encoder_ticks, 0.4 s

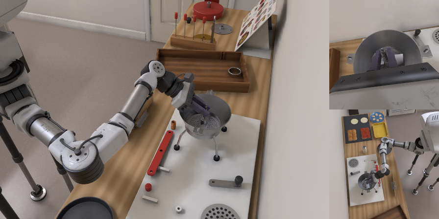R joints 28 88 -82 114 -143 87 77, 814 235 992, 82 9 -57, 11 -99 1, 19. Torso joints 592. Base. Camera 914 -488 1671, -24 69 -69, 94 33 0
2365,3048,1119,3349,421,3037,2926,19,592,0,0,2048

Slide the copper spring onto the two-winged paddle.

2368,3054,1129,3363,431,3051,2928,27,592,0,0,2048
